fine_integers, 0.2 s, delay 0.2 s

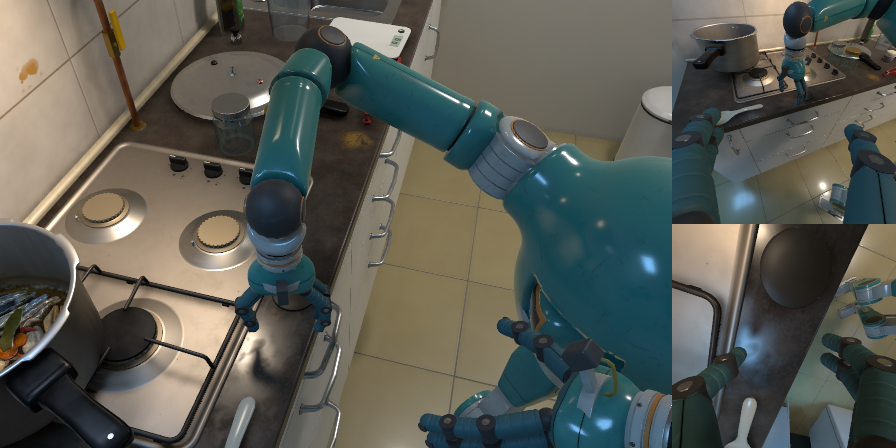R 479 -234 39, 1 0 -100, -92 39 -1, 80, tips 0 -49 145, 12 48 147, -12 48 147. L 391 46 237, 34 -82 -46, -93 -37 -3, 126, tips 0 75 145, 12 -74 147, -12 -74 147. Camera 648 217 743, -34 -60 -72, -87 49 0
47904,-23441,3886,-17268,26118,-100,8005,0,-4935,14550,1152,4780,14654,-1152,4780,14654,39096,4604,23711,18874,-12974,11695,12610,0,7515,14544,1151,-7410,14652,-1152,-7410,14652

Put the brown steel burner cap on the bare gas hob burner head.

45248,-27426,5748,-20813,23431,-118,8020,0,-4901,14487,1151,4817,14653,-1152,4818,14653,39096,4581,23704,18879,-12974,11691,12610,0,7516,14544,1152,-7410,14652,-1152,-7410,14652
